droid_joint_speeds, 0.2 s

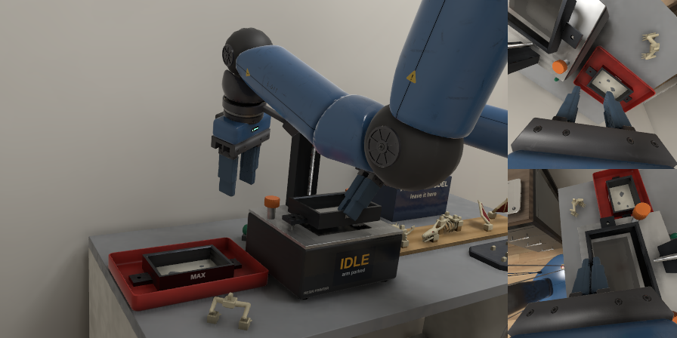R joints -15 -4 103 32 -84 115, 422 -2 148, 9 57 -82, 99 -16 0, 6. L joints -3 10 101 8 -97 21, 536 164 189, 22 -14 -97, -26 95 -20, 44. Torso joints 818. Base. Camera -119 660 420, 75 -61 -24, -61 -79 7

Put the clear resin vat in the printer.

[0.01, -0.01, -0.03, 0.00, 0.02, -0.03, 1.00, 0.00, 0.00, 0.00, 0.00, 0.00, 0.00, 0.53, 0.000, 0.000, 0.000, 0.00]
